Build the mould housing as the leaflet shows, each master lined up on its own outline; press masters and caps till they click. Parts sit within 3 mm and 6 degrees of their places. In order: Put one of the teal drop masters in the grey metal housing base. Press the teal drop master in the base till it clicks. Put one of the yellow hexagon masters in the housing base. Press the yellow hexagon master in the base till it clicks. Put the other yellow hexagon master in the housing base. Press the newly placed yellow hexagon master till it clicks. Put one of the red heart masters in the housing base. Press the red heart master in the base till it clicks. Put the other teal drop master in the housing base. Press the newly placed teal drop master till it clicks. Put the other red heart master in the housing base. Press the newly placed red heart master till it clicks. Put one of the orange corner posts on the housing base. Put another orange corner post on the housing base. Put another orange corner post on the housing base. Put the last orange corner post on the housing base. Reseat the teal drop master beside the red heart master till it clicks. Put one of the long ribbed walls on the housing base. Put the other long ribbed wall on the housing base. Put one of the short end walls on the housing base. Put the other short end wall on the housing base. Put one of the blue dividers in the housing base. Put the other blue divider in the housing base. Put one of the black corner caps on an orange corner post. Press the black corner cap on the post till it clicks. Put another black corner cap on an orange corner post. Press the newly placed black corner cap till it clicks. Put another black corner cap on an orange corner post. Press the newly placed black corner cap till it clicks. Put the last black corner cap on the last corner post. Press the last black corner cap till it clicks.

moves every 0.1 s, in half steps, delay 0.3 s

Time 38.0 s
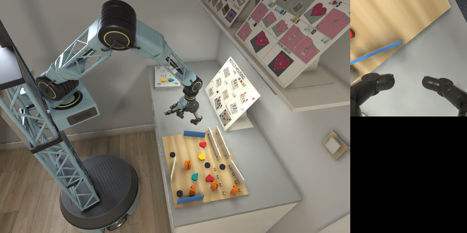C546 R521726460496600502413496549045t500464658i530625657m500533660r470625657e457573413

R546500371499488496500
R544500381498488498500
R539500400498490498500
R529500427498492498500
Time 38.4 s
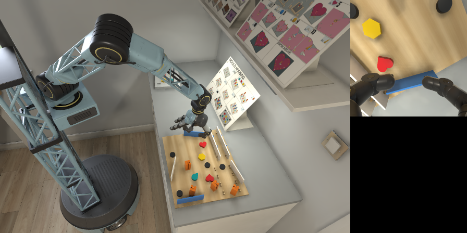C546 R532726431498600501408498540045t500464658i530625657m500533660r470625657e455578398

R517500451
R507500477
hold
hold
